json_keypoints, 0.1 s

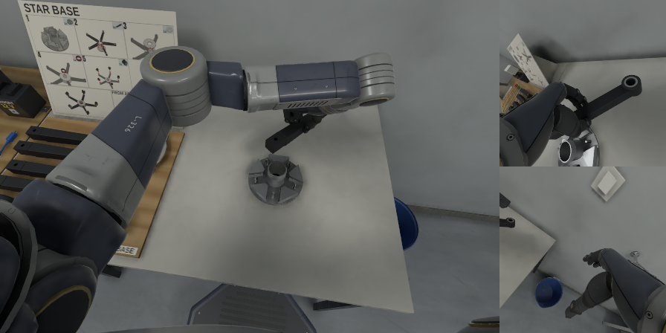R 463 -428 314, 0 0 -100, 100 0 0, 96, tips 15 -12 123, 21 106 124, 4 106 125, -13 107 122, -28 104 102. L 532 -52 105, -1 0 -100, -64 -77 0, 19, tips 15 -31 124, 24 -64 125, 6 -65 124, -10 -43 56, -22 -42 51. Base. Head 9 58. Camera 102 8 573, 52 9 -85, 16 -99 0
{"right": {"points": [463.3, -427.6, 434.4, 405.1, -428.1, 314.4, 521.1, -428.0, 314.3], "thumb": [15.0, -12.0, 123.1], "index": [21.1, 105.6, 124.2], "middle": [4.0, 106.3, 125.3], "ring": [-12.5, 106.7, 121.6], "little": [-28.1, 104.4, 102.2]}, "left": {"points": [532.8, -52.6, 224.8, 519.1, -67.3, 104.9, 544.0, -37.0, 104.7], "thumb": [15.1, -30.5, 123.7], "index": [24.5, -64.3, 124.9], "middle": [6.3, -65.2, 124.5], "ring": [-10.1, -42.6, 56.0], "little": [-22.0, -41.8, 50.7]}, "base": [0.0, 0.0, 0.000], "head": [0.158, 1.012]}

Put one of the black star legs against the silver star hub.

{"right": {"points": [463.0, -427.5, 433.8, 404.9, -428.1, 313.9, 520.9, -428.0, 313.8]}, "left": {"points": [532.8, -86.7, 210.1, 525.0, -96.4, 90.1, 540.4, -77.3, 90.1], "thumb": [19.4, -66.9, 106.4], "index": [20.3, -44.1, 116.9], "middle": [5.4, -47.1, 115.4], "ring": [-10.3, -42.8, 55.8], "little": [-21.4, -41.4, 50.9]}}
